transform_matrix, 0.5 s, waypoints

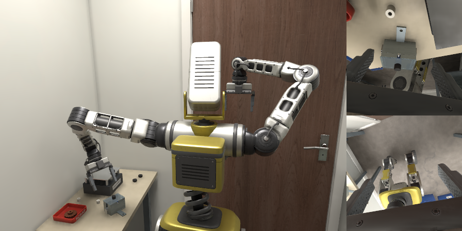R 322 -114 465, 0 0 -100, 0 -100 0, 110. L 108 509 103, -21 -47 -86, 86 -51 7, 99. Base. Camera -868 -159 707, 93 29 -23, 29 -96 -2
right matrix: 1.000 -0.001 -0.001 0.322 -0.001 -1.000 0.002 -0.114 -0.001 -0.002 -1.000 0.465; gripper: 0.110
left matrix: 0.471 0.856 -0.211 0.108 0.721 -0.512 -0.468 0.509 -0.508 0.068 -0.858 0.103; gripper: 0.099
base: 0.000 0.000 0.000

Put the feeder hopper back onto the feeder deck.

right matrix: 1.000 -0.001 -0.001 0.322 -0.001 -1.000 0.002 -0.113 -0.001 -0.002 -1.000 0.465
left matrix: 0.347 0.907 -0.238 0.094 0.744 -0.421 -0.518 0.504 -0.570 0.003 -0.822 0.088
